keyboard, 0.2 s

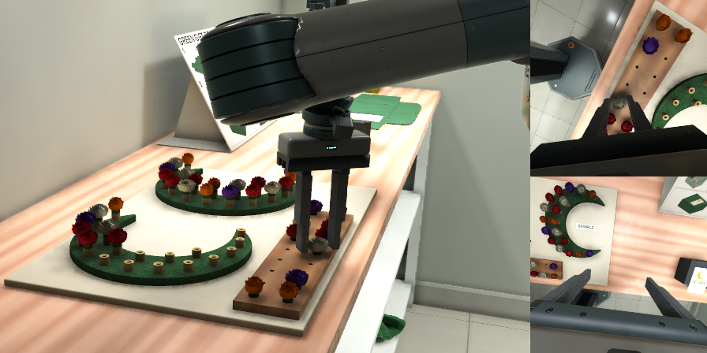R 124 214 1563, 0 100 0, 29 0 96, 128. L 97 413 1086, 0 100 0, -94 0 -34, 40. Base. Camera 1317, 1 28 96, 100 -4 0

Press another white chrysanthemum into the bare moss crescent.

L> x40
